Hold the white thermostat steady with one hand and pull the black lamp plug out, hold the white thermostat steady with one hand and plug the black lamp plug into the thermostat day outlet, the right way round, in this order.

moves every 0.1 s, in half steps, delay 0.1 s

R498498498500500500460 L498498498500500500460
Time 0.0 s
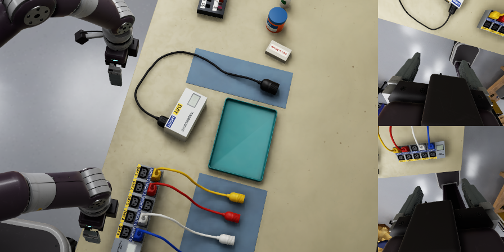C568 R475852333500600500483500401094e428749311 L482862435500600500483500401094e443751411

R504494512504500496460 L500492498500502498460
R516488532510500490460 L504484496498504492470
R530482558516500484460 L510474494496504488500
R544476578522500478460 L516464492496506484500
R550470590528502476484 L520460490494508482500
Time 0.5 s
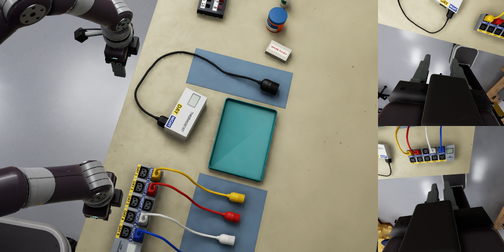C568 R480850342508599508483509402002e427749313 L484858434505600498481499402050e442749411

R552466594530502474500 L520460490494510480500
R552468594528500474500 L520460490494510480500
R552468594528500474500 L518458492494508482500
R552466594528500474500 L518458492492508482500
R550464594530502474500 L518460490492508480500
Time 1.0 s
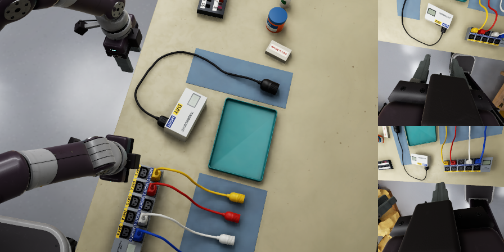C568 R494842367530590531487536407000e427751318 L489848432522597492473498404050e436744409

R550464592530502472500 L520460490494510480500
R552464594530500472500 L520458490494510480500
R550464590528500474500 L518458490494508482500
R550462592528500472500 L518458490494508482500
R550462592528502472500 L518458490494508480500
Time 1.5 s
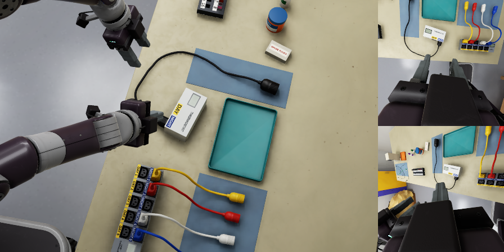C568 R510833394550569552499561421000e430762327 L496837430539591483464498407050e430740408

R550462592530502474500 L518456490494508480500
R548460594530500474500 L518458490494510480500
R548458592528500472500 L518458490492510482500
R540464578524500476500 L514464490494508484500
R528474554520500482500 L510474492496506488500
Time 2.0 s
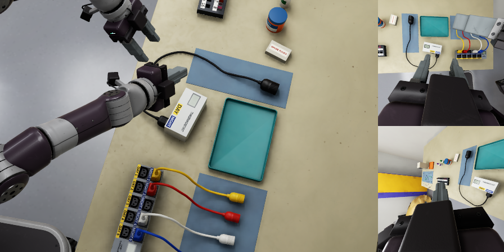C568 R523824418563543565513576436000e434782336 L501826428552582475457500410050e427738407

R516482532512500488500 L504484494
R504490512506500494500
L496496496500500498500
hold
R498496496
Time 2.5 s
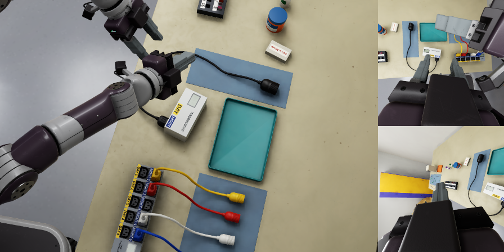C568 R525822422565536567517579441000e436788338 L502825427554580473455500411050e426738407

hold
hold
hold
L496496496
hold
hold
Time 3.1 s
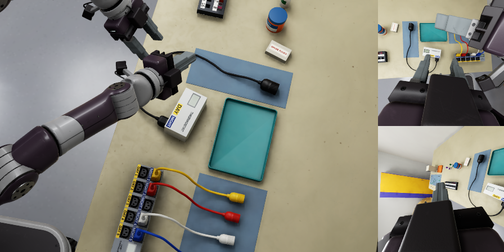C568 R525822422565536567517579441000e436789338 L502825427554580473455500411050e426738407

L496496498
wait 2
R496500496 L498500498
R496506496e500510502 L498506498e504510504
R496514496e500518502 L498514498e502518504
R496522498e500526502 L496522498e502528502
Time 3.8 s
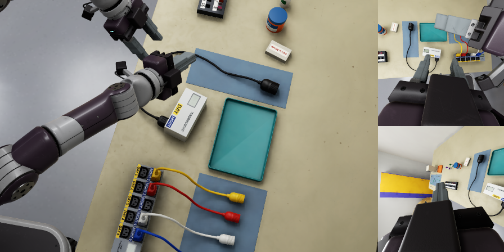C568 R525823422565536567517579441000e436791338 L502826427554580473455500411050e426739407

R496528498e500532502 L496528498e502534502
R494536496e500538500 L498534498e502538502
R496540496e500544500 L498540498e504542504
R496548496e500550502 L498548498e506546506
R496546496e500548502 L496546498e504546504
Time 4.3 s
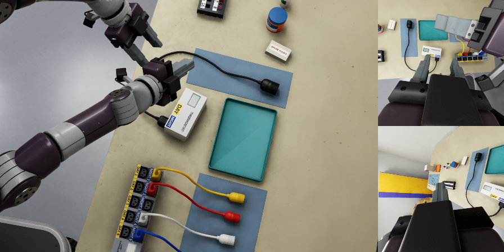C568 R525832422565536567517579441000e436799338 L502834427554580473455500411050e426747407

R496542496e500546502 L496542498e502546504
R496536496e500542502 L496538498e502544502
R496538496e500542502 L496538498e502544502
R496538498e500542502 L498538498e502544502
R496542498e500542502 L498540498e502544502
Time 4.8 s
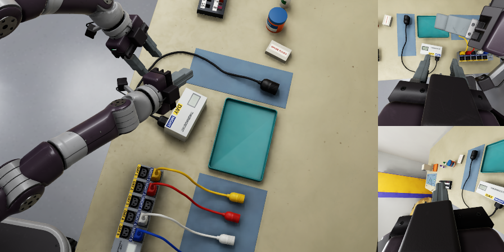C568 R525845422565536567517579441000e436813338 L502847427554580473455500411050e427761408

R496542496e500544502 L498542498e504544504
R496540496e500544500 L498540498e502544502
R498538496e500542500 L498538498e502544502
R496538496e500542502 L496538498e502544502
R496536496e500540502 L496536498e502542502
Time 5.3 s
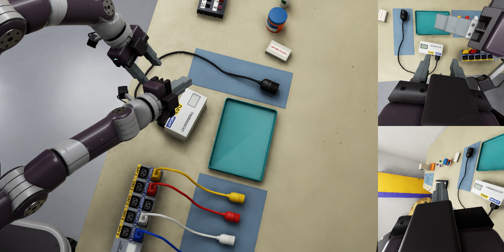C568 R525857422565536567517579441000e436824338 L502859427554580473455500411050e427772408

R496536498e500540502 L498536498e502542502
R496538498e500540502 L498538498e502542502
R496538498e500540502 L498538498e502542502
R496536496e500540500 L498538498e502542502
R496536496e500542500 L498536498e502542502
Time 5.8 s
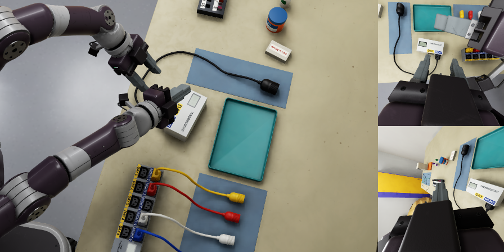C568 R525866422565536567517579441000e436833338 L502868427554580473455500411050e427781408

R498536496e500542500 L496536498e502542502
R498538496e502540502 L496536498e502542502
R496538498e500538502 L498536498e502542502
R496540498e500542502 L498540498e504542504
R496536498e500540502 L498536498e502540502
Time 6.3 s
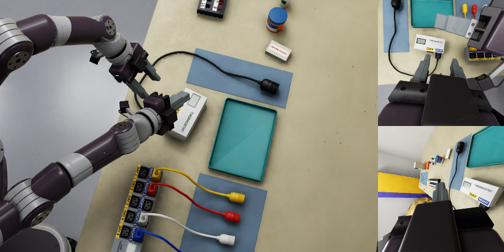C568 R525876422565536567517579441000e436843338 L502879427554580473455500411050e427791408

R498536496e500540500 L498536498e502540502
R496536496e500540500 L498536498e502542502
R496538496e500542500 L496538498e502542502
R496536498e500540502 L496538500e502542502
R496538498e500542502 L498538500e502542502
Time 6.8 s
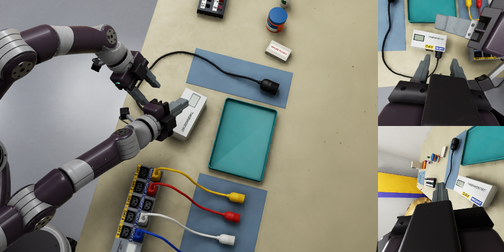C568 R525888422565536567517579441000e436856338 L502890427554580473455500411050e427804408

R498538498e500540502 L498536498e502542502
R498534496e500538502 L498534498e502540502
R496534496e500538500 L498534498e502540502
R496536498e500540502 L498538498e502542502
R496538498e500540502 L498536498e502542502
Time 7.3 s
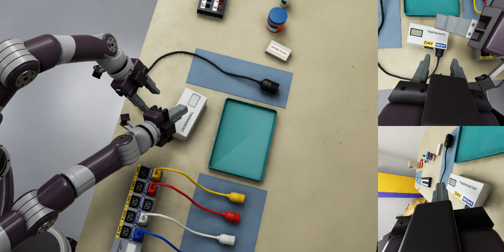C568 R525897422565536567517579441000e436864338 L502900427554580473455500411050e427812408

R498538498e500540500 L498536498e502542502
R498534496e500538500 L498534498e500540502
R496530496e500534500 L498530498e500538500
R496522498e500526500 L498522498e498534500
R496514498e500518502 L498514498e500524500
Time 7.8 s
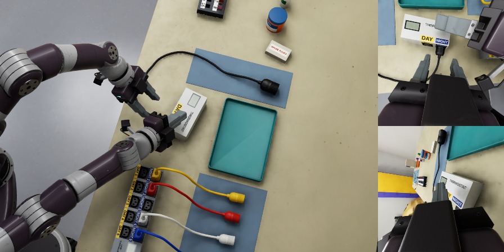C568 R525907422565536567517579441000e436874338 L502910427554580473455500411050e427822407

R498506498e498512502 L498506498
Re498506502
hold
hold
R508512496 L506512496
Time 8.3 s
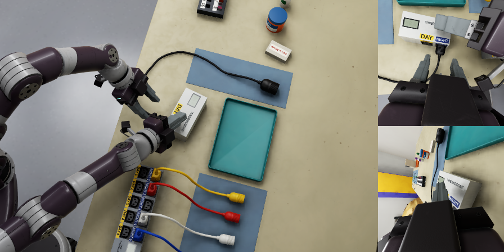C568 R525909422565536567517579441000e436877338 L502912427554580473455500411050e426825407

R518524498 L518526492
R516524498 L526538490498500500500
R504514498 L526542488
R496506498 L520540488
R494508498 L516536490
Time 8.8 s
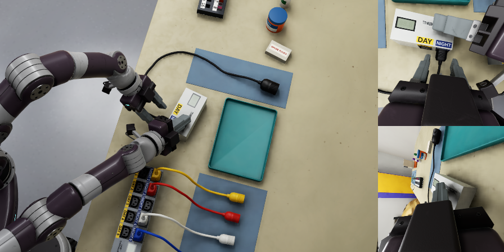C568 R528914422565536567517579441000e438883339 L508921425554580472455499411050e433831409

R496512498 L510528492
R496520498500500500500 L508520494
R496532498 L504512498
R496542500
R496544500 L502502502
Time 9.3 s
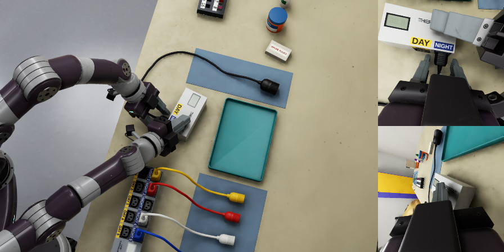C568 R528914422566533567519580442000e438886339 L510926423554580473455500411050e436834410

hold
L504502502
hold
R496544500
hold
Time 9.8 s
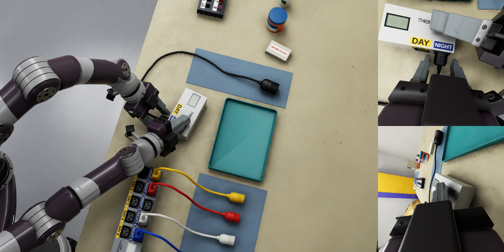C568 R528914422566532568520580443000e438888339 L510926423554580473455500411050e436834410

hold
hold
hold
L504504504
L506506504
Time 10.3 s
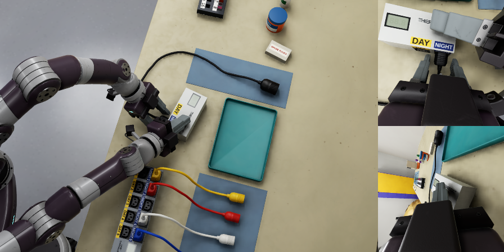C568 R528914422567532568519580443000e438888339 L510926423554580473455500411050e436834411

L508506504
hold
hold
hold
L502502502500500502460
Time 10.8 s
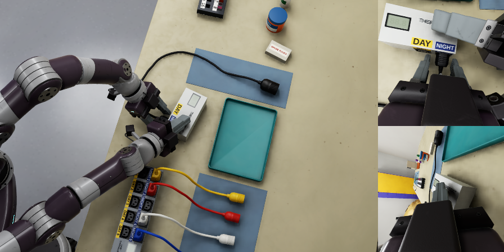C568 R528914422567532567519580443000e438888339 L510926424554580473455500411050e437835411

L502502500500500502460
L502502500500500500468
hold
hold
hold
hold
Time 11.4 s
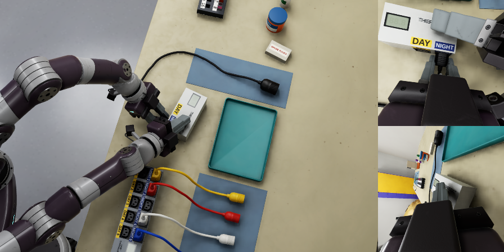C568 R528914422567532567519580443000e438888339 L510927424554580473455500411029e437835411

R498546494 L500502504
R498550488 L494502504
R500552486 L488502508500498502500
R500554486 L480502512
R500556486 L470500518
L464500520
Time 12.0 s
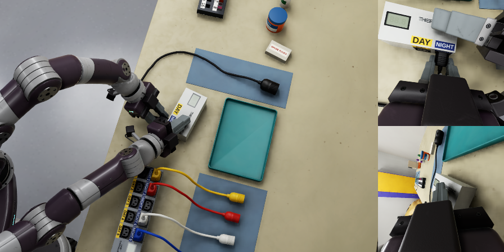C568 R528914422566530569520581445000e437891338 L509927424554579473456499410029e435834411

R498554488 L476498518
R496552490 L492502518
R494548492 L508502526
R492546494 L518500536
L524500538
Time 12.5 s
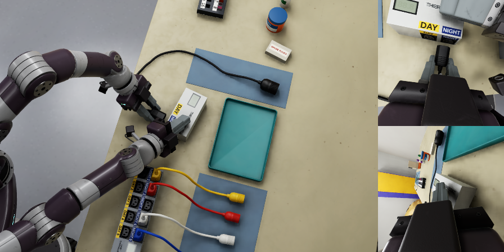C568 R528914422566530568520581444000e437890338 L504926430553580473456499410029e434834414

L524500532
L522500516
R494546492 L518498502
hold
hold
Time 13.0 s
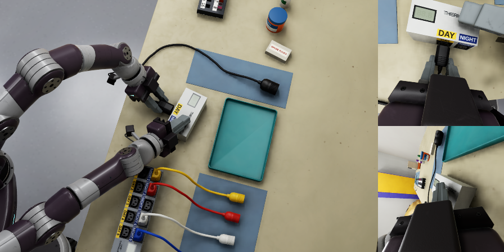C568 R528914422567531568520580444000e437889338 L510926436553580473456499410029e437838417

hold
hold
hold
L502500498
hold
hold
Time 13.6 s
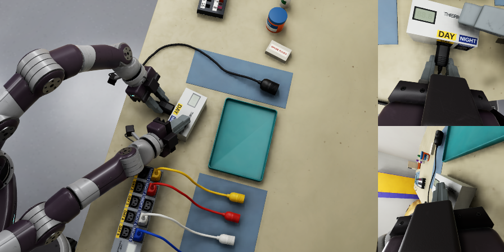C568 R528914422567531568520580444000e437889338 L510926436553580473456499410029e437838417

hold
hold
R494546494
hold
hold
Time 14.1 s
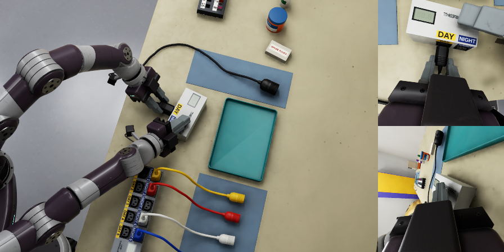C568 R528914422567531568520580444000e437889338 L510926436553580473456499410029e437838417

hold
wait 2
L502496500
L502490500
hold
L504498500
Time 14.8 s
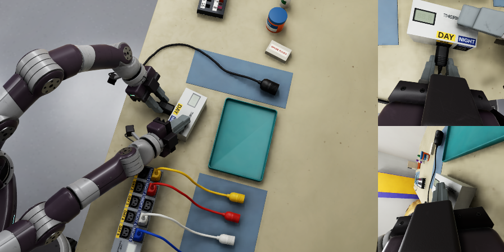C568 R528914422567531568520580444000e437889338 L510925436554580473456499410029e437837417

hold
hold
L506500496
L510500494
L514500492
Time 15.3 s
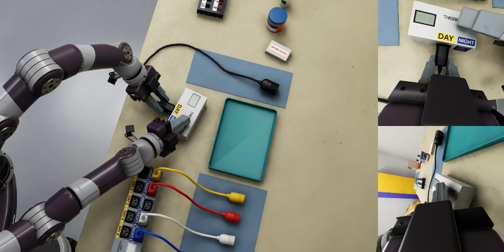C568 R528914422567531568520580444000e437889338 L511925435553580473456499410029e437837416

L514500494
L512500496
L506500498
hold
hold
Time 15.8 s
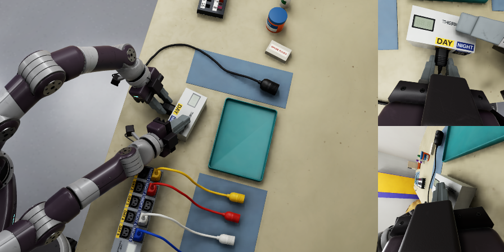C568 R528914422567531568520580444000e437889338 L512925434553580473456499410029e438838416

R490546494 L510500496
R486546496 L514498492
R482550500 L520498490500500498500
R478554502 L524496488
R478556504 L526496486
R476558504 L528496486
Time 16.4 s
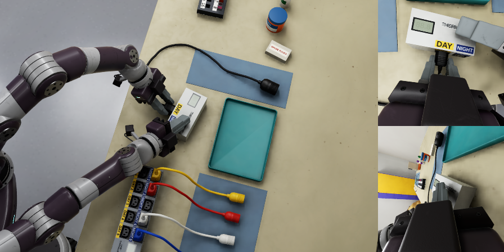C568 R528914422568530567520580444000e437889338 L514925434552581473456499410029e439838415

L526496486
R476558506
hold
hold
L526498486
R478558506 L530498486
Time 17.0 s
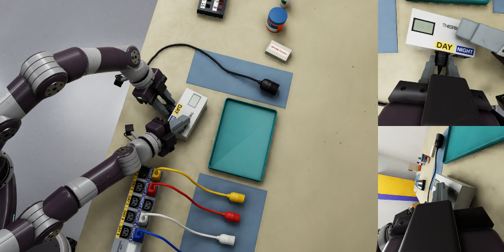C568 R528914422570529566521580443000e436889339 L514925434552582474456499410029e439838415

hold
L524498488
hold
hold
R484552500 L514500492
R490546496 L504500496
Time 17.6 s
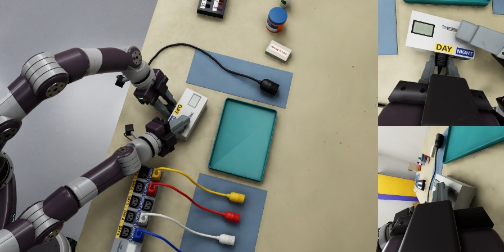C568 R528914422570529566521580443000e436889339 L515925433552581474456499410029e440838415

R492544494 L498500498498500496500
R494540492 L496500500
R494538492 L498498498
R494536492 L500498496
hold
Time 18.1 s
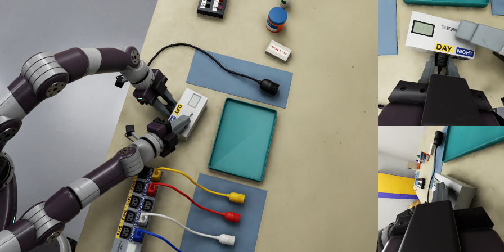C568 R528914422567531567519580443000e437888338 L515925433554580473456500410029e439838415

hold
L500500498500500500500
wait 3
R492534492
hold
hold
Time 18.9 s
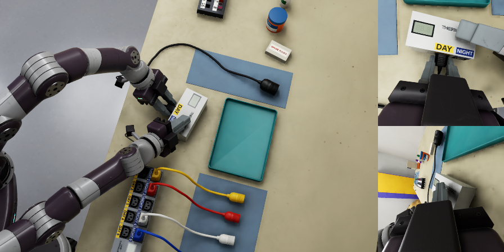C568 R528914422567532568519580443000e437888338 L515925433554580473456500410029e439838415

hold
L500498498500500500521
R494532494
R494530494 L500496498
R494526494 L500498500
R496516494 L500496500
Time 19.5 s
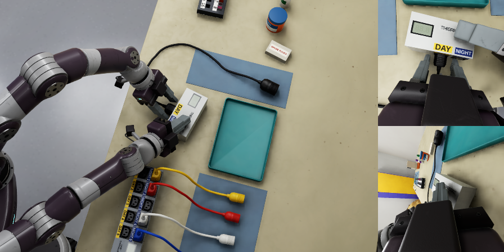C568 R528914422566532568519580443000e437888338 L515924433554580473456500410050e439838415

R498504494 L498488500500502500500
R498478496 L494470502
R500450494 L488450504
R500416490 L472424508
R498404486 L460408516
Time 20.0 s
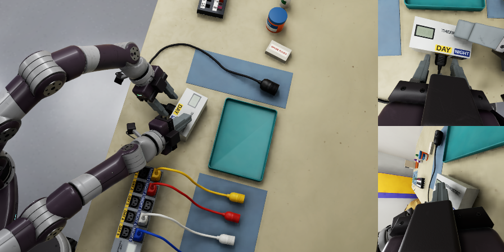C568 R529910422565535567517579441000e438880339 L515919434553580473455499411050e437835414

R500412482 L458414518
R502436482 L466436514
R502464488 L480464508500500502500
hold
hold
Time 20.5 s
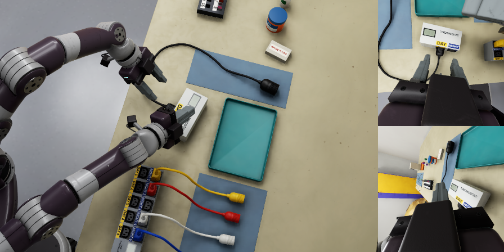C568 R530891419565536567517579441000e438868336 L506901438553580473456499410050e428826411

hold
hold
hold
R494498496 L496496498
R492496494 L494496498
hold
